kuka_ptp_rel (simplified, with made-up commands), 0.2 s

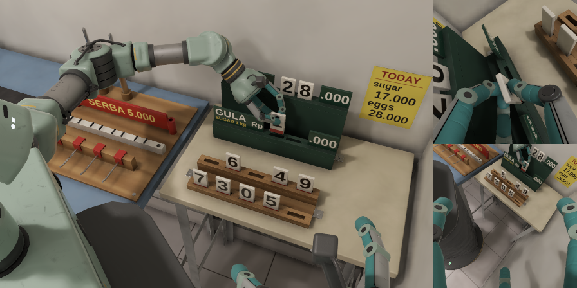R joints 24 131 -4 136 -22 50 -139, 298 -209 414, 32 68 -66, 79 -58 -21, 142, tips 0 -82 147, 71 41 147, -71 41 147. L joints 69 53 -72 80 125 -59 62, 630 246 125, 39 -64 -67, -85 -53 2, 2, tips 0 12 146, 5 -5 146, -5 -5 145. Torso joints 367. Base. Camera 131 -311 836, 33 59 -74, 84 -54 -5

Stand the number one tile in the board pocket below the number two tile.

R: PTP_REL {A1 -0.06, A2 -0.01, A3 0.01, A4 -0.03, A5 -0.01, A6 -0.01, A7 -0.01}
L: PTP_REL {A1 -0.12, A2 0.05, A3 0.02, A4 0.02, A5 -0.01, A6 0.07, A7 -0.10}
L: GRIP(27.5)
